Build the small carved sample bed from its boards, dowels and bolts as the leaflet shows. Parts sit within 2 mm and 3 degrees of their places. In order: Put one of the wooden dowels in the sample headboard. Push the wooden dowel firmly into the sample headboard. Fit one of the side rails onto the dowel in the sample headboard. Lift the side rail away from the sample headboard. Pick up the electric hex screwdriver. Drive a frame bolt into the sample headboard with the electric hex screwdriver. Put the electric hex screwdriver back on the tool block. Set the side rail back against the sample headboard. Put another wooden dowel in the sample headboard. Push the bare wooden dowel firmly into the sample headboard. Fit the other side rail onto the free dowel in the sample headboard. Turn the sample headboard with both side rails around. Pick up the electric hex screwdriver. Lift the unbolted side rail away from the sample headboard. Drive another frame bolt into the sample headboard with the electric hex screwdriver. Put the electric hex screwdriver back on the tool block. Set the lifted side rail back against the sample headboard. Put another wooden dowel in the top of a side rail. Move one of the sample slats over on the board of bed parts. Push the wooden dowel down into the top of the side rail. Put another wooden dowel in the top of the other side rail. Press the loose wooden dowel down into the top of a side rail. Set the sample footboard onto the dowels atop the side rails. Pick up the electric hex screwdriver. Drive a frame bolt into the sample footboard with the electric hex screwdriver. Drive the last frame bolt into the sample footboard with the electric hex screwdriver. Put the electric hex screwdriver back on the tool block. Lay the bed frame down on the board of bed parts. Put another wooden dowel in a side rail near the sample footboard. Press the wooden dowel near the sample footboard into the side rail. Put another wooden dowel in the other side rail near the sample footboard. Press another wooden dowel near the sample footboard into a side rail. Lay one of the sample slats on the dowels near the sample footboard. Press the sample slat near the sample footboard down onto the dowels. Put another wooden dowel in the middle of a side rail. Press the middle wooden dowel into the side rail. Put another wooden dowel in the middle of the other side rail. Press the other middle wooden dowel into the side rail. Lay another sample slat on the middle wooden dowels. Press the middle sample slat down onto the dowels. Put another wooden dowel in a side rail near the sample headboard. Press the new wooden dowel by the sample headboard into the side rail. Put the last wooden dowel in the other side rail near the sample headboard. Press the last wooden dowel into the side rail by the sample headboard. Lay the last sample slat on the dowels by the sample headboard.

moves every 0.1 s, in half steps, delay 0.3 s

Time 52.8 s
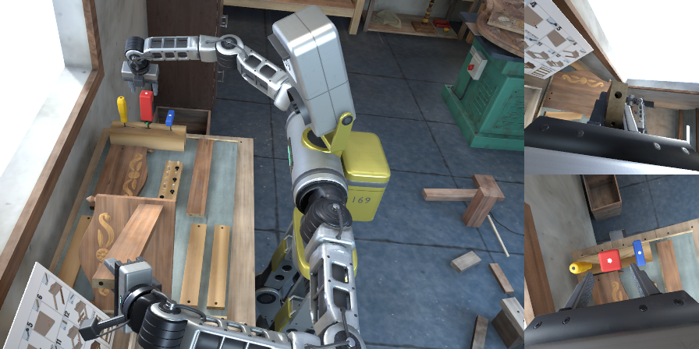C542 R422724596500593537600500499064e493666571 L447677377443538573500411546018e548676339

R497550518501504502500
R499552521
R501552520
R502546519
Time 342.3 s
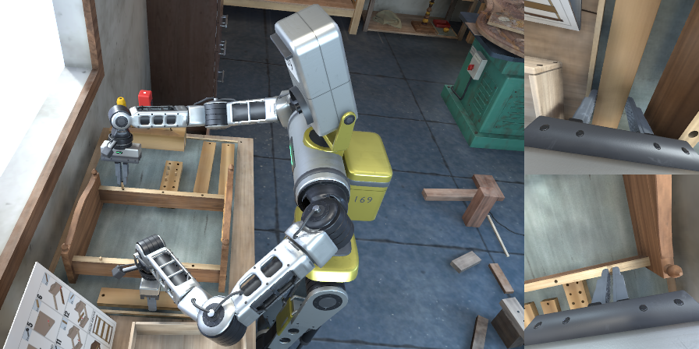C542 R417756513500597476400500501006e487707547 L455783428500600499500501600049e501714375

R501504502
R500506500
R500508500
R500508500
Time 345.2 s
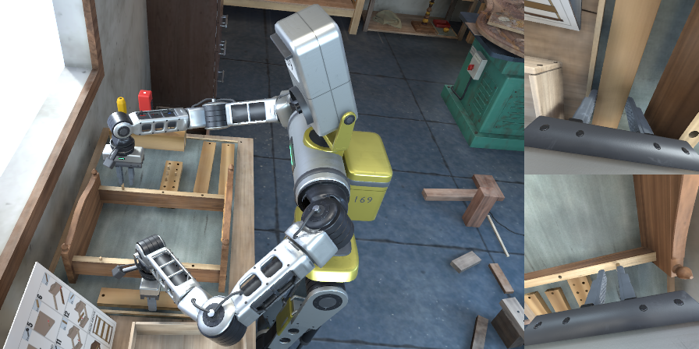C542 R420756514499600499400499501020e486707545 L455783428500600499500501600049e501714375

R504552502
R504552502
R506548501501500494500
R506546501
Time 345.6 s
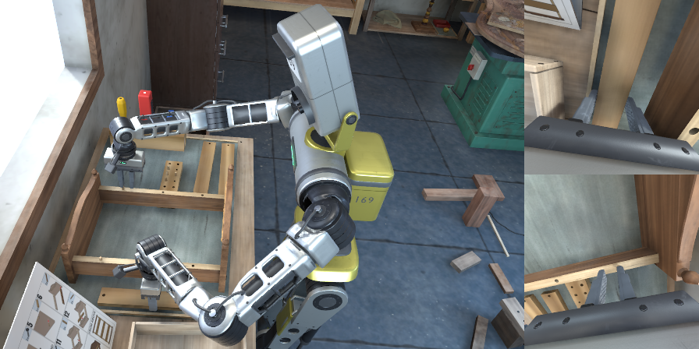C542 R420759514498600500400498501020e486708544 L455783428499600499500501600049e501714375

R506532501
R504518502
R504502502
R504490502
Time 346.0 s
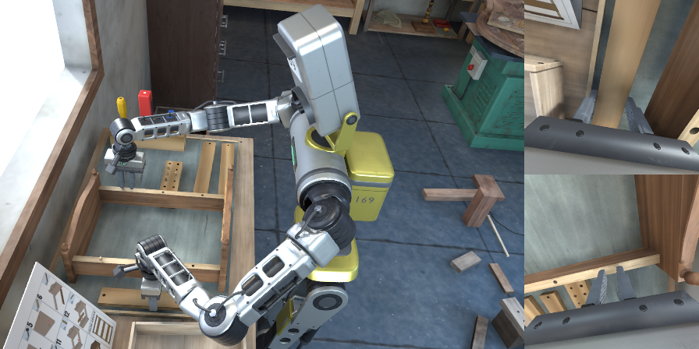C542 R421760514497600500400497501020e487708544 L455783428499600499500501600049e501714375

R501486502
R499490498
hold
hold
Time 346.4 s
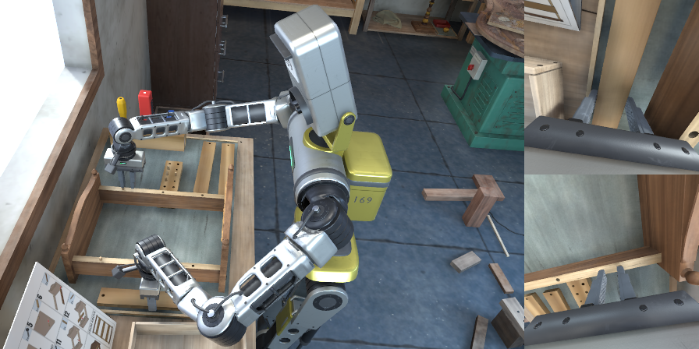C542 R421758514500600500400500501020e486708545 L455783428500600499500501600049e501714375

R503490500497500500540 L500482500
R508480504494500499540 L500460500
R523472512484498500531 L500432500
R542470520472498500500e536512571 L501410502503502500500
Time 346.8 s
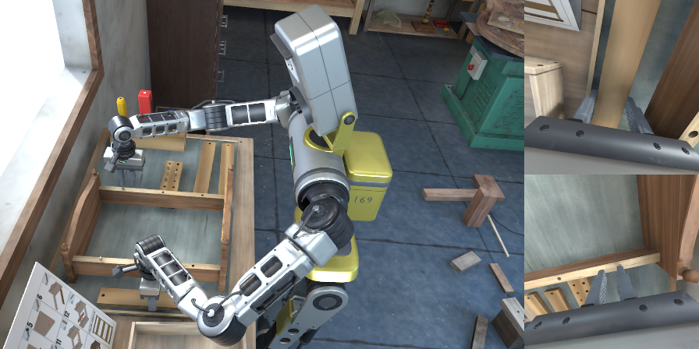C542 R421757514500600499400500501035e486708545 L455781428500600499500501600049e501714374

R565472530458496498500 L501398507507508505500
R579474531446496497500 L503398516513514513500
R581472512442496498500 L504410527523522522500
R577468484439496500500 L504422537532530531500
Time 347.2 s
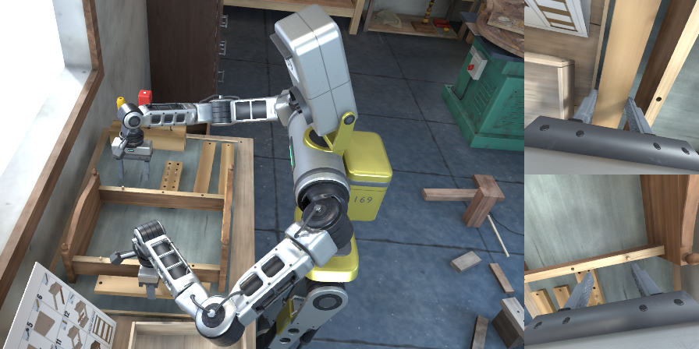C542 R430751518501598479400501499066e494710559 L455763429498600502503498600049e500707370

R567464449437496502500 L506430546539536536500
R558458422437498502500 L509434552541540539500
R553456409439498500500 L510434554542542543500
R550452406439498500500 L511432552542542543500
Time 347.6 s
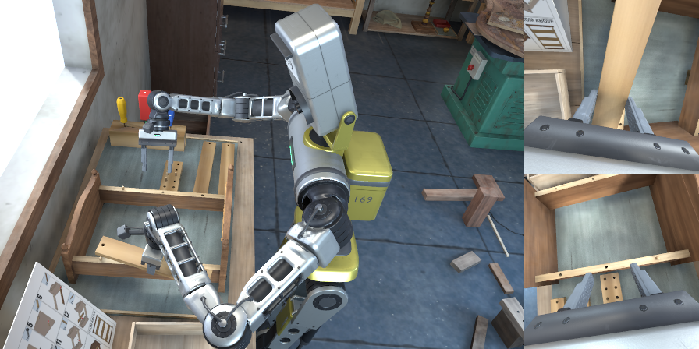C542 R447744515502578438400499496066e512718572 L456745437479594527527479594049e506704362

R550448412438500499500 L513430551544542542500e540496470
R546448420438502496500 L516428552544542542500
R540450432444502494500 L516426552544542542500
R535452444451502496500 L517426550544542542500
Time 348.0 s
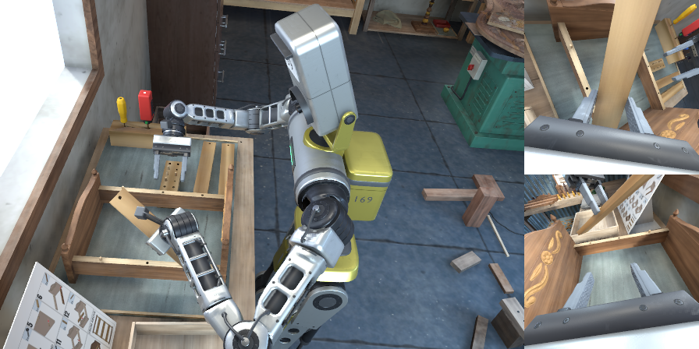C542 R459733495502541409400496496066e523730569 L458730449467569564564467569049e516703354

R524464460462500497500 L519426546543542545500
R516478475475500497500 L521428545542540543500
R507490489488500497500 L521432542540538540500
R503498497 L520440538536536535500
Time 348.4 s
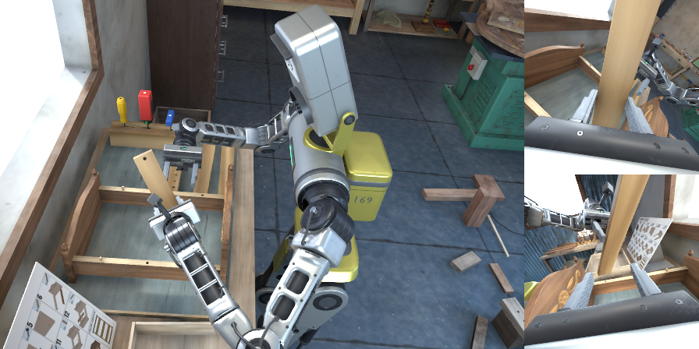C542 R466723482502505400400499498066e531740560 L462713460475533591591476534049e520708354

L517454527527526527500
L511470517518516519500
L506486508510508510500
hold
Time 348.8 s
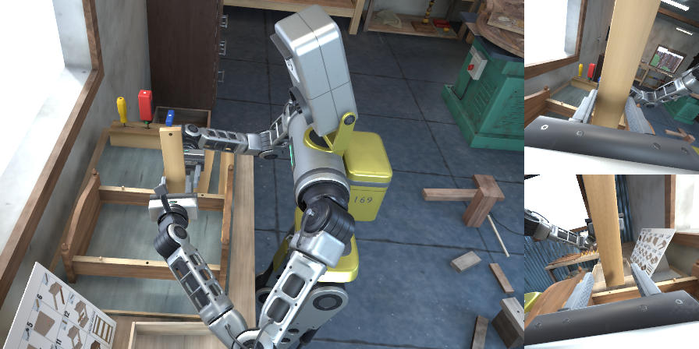C542 R467721481502499400400500498066e532741558 L466700467495504600600496505049e518721364

hold
hold
R500500487
R500498472
R501498456501500502500
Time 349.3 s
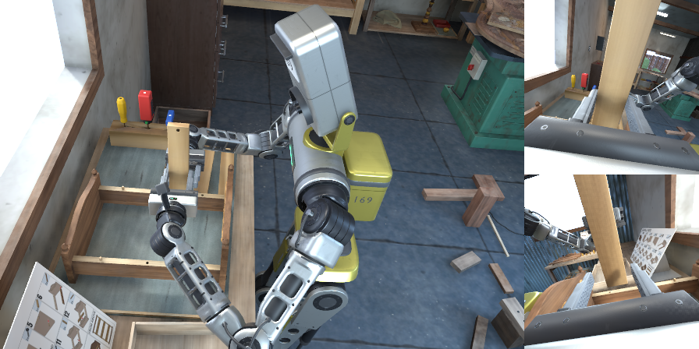C542 R467721481502500400400500498066e532741558 L467698468499499600600500501049e517723366

R501498448
R500500452
R500500459
R500500472
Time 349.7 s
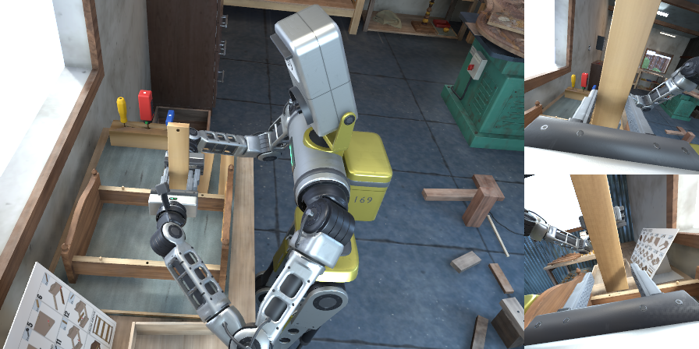C542 R467721472502500400400499498066e530743554 L467698468499499600600500501049e517723366

R501500482502500499500
hold
R500500497
hold
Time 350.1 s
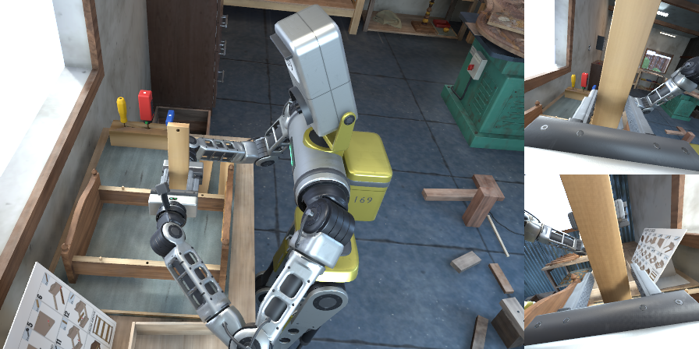C542 R467721465502500400400499498066e528743550 L467698468499499600600500501049e517723366

hold
R500500500500500500460
R500500500500500500460
R500500500500500500460
R500498500500500500490
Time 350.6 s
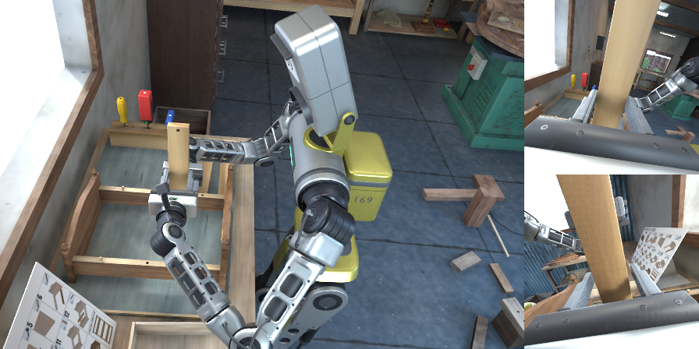C542 R467721464502501400400500498052e528743550 L467698468499499600600500501049e517723366

R500498500500500500490
R500500500500500500490
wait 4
L500500500500500500519
hold
hold
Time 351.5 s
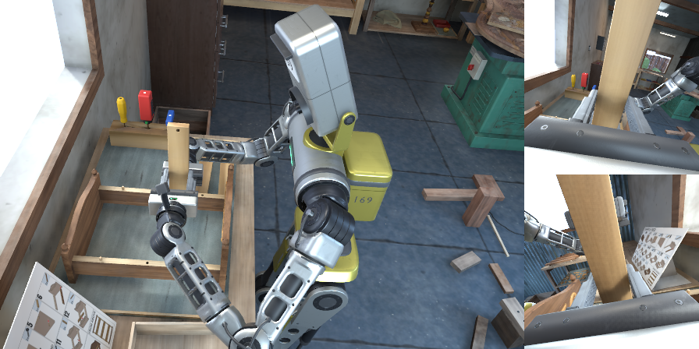C542 R467721464502501400400500498050e528743550 L467698468499499600600500501050e517723366

hold
L501500492
L501500479
R500498500 L501500463
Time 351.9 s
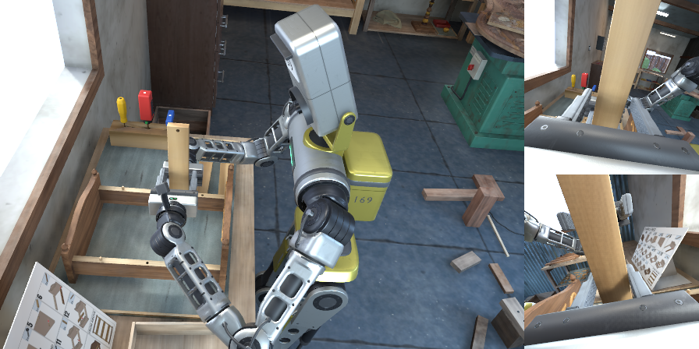C542 R467721464502501400400500498050e528743550 L467698468499499600600500501068e517723366

L501500448
L500500446
L501500456
L499500473
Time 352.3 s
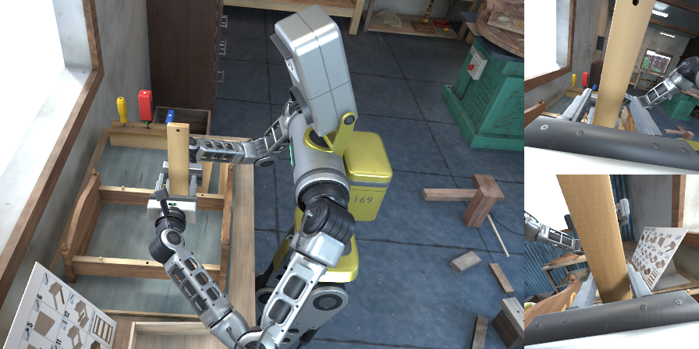C542 R467721464502501400400500498050e528743550 L467698461498499600600500502068e521722363

L500500490
hold
L500500500
hold
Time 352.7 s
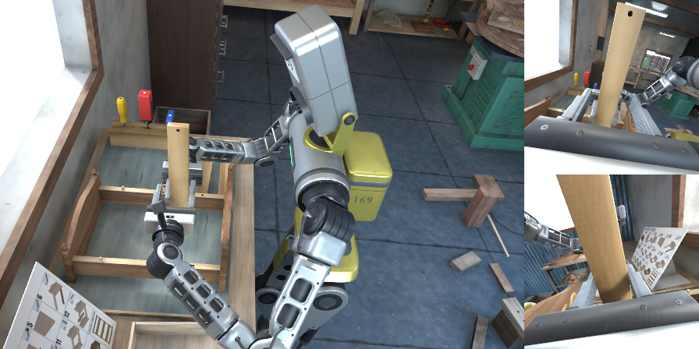C542 R467721464502501400400500498050e528743550 L467698454498499600600500502068e525721360

R495500504504500502500
R485498510513500500500
R471498518526500500500
R454498529541500500500
R440502538552500501500
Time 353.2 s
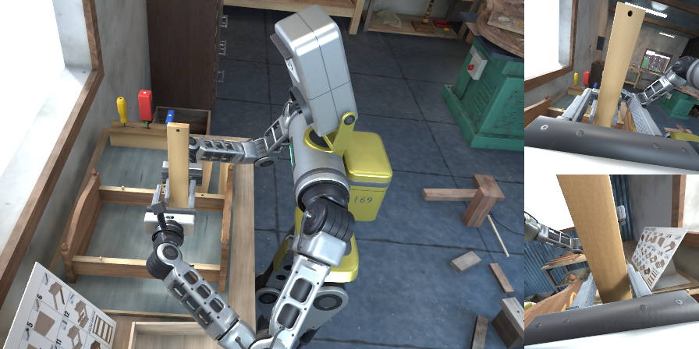C542 R466721465502504400400499498050e525742551 L467698454499499600600500501068e525721360

R434510545560502501500
R429526549562502501500
R429546552562502501500
R427562553562502501500
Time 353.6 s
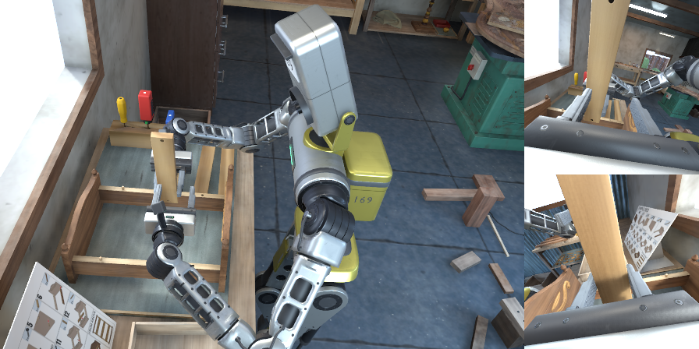C542 R455721472502537407400500498050e508728558 L467698454498499600600500502068e525721360

R429570555562502501500
R429570555562500501500
R429568555562500501500
R433562554560502501500
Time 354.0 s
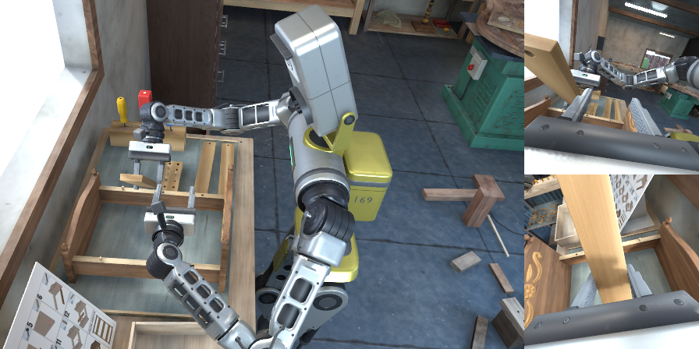C542 R437735485500581441400500500050e494714555 L467698454498499600600500502068e525721360

R438554550555502502500
R450542540545500502500
R464528526531498501500
R480516513516498500500
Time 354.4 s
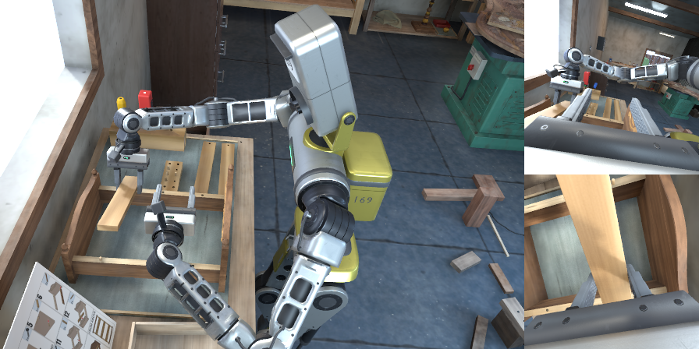C542 R424748496500598479400501501050e484704542 L467698454498499600600500502068e525721360

R493508503504500502500
hold
hold
hold
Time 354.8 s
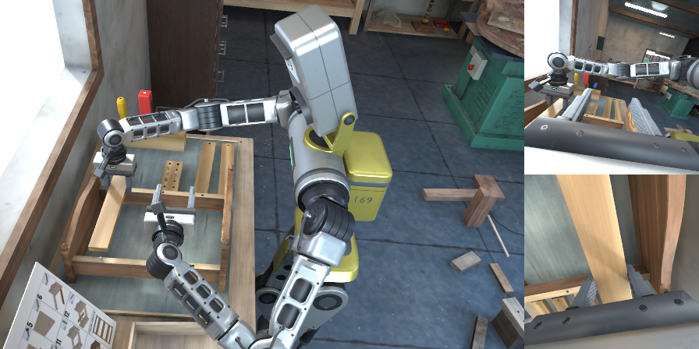C542 R417753502500600501400500500050e481700535 L467698454498499600600500502068e525721360

hold
L490508500490500500460
L479520499479500499460
L462534497464502500471e458460495
L448548496452502500500e440448502
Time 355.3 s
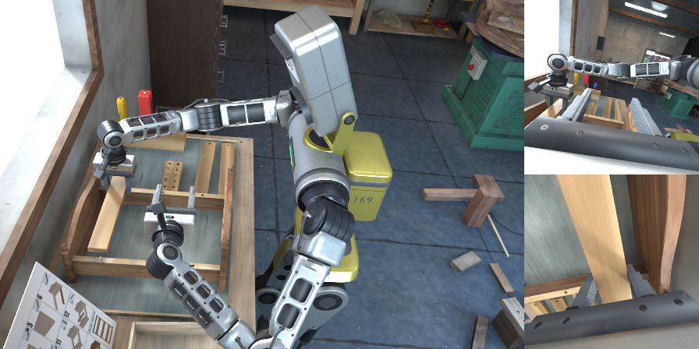C542 R417754502500600500400500500050e481701535 L467699454499500600600500501066e524720360

L435556493442500501500
L430560492436500500500
L429560488436500500500
L428560486436498500500
